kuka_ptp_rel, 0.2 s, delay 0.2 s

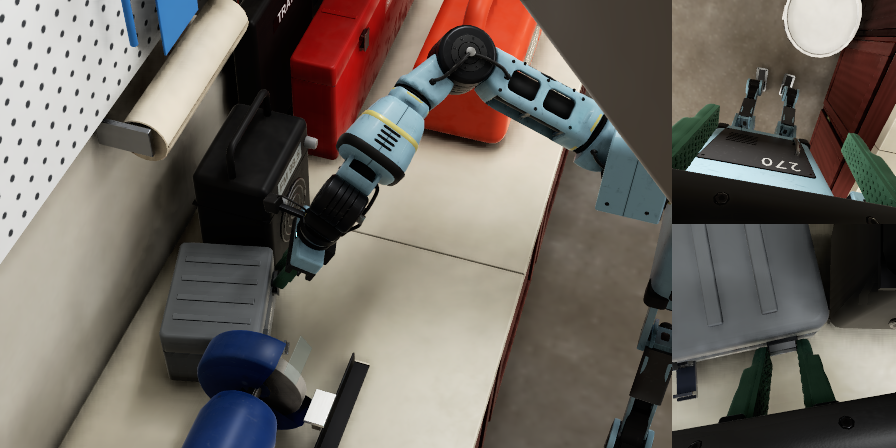R joints 24 117 -37 89 -90 55 -108, 318 -769 107, 11 -46 -88, -97 -24 0, 24. L joints 139 9 -72 91 -53 109 -86, 300 -12 369, 0 0 -100, 0 -100 0, 110. Torso joints 489. Camera 1367 -293 1533, -62 -22 -75, -33 94 -1

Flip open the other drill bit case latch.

R: PTP_REL {A1 0.03, A2 0.42, A3 -1.58, A4 3.05, A5 -1.78, A6 -1.51, A7 3.46}
R: GRIP(19.8)
L: PTP_REL {A1 0.03, A2 -0.18, A3 -0.04, A4 -0.19, A5 -0.03, A6 0.02, A7 -0.03}
